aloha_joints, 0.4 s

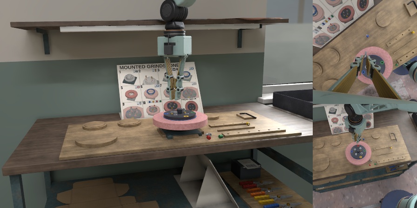R joints -32 30 104 0 46 76, 655 388 158, 0 0 -100, -71 -71 0, 12. Torso joints 25. Base. Camera -510 733 381, 95 -21 -21, -23 -97 -3
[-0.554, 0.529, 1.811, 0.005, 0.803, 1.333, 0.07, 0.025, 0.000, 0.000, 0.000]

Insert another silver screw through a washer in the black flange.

[-0.585, 0.555, 1.760, -0.061, 0.897, 1.167, 0.00, 0.025, 0.000, 0.000, 0.000]
